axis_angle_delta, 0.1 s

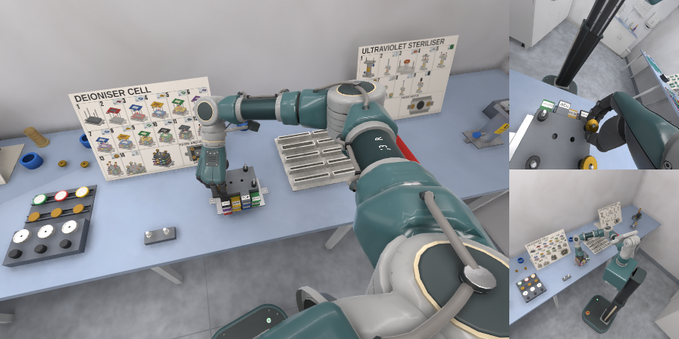R 468 -107 129, 1 -1 -100, -86 51 -1, 16, tips 14 29 125, 25 59 125, 7 60 125, -10 43 56, -22 42 51. Base. Head -27 55. Camera 119 -37 714, 51 -26 -82, -45 -89 0

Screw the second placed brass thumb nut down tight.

position: -0.1 0.0 0.0; rotation: 0.04 -0.01 -1.00 7.6; gripper: 0.0; thumb: 0.3 3.0 -1.2; index: -0.3 -1.3 -0.5; middle: -0.1 -1.3 -0.6; ring: 0.0 0.0 0.0; little: 0.0 0.0 0.0
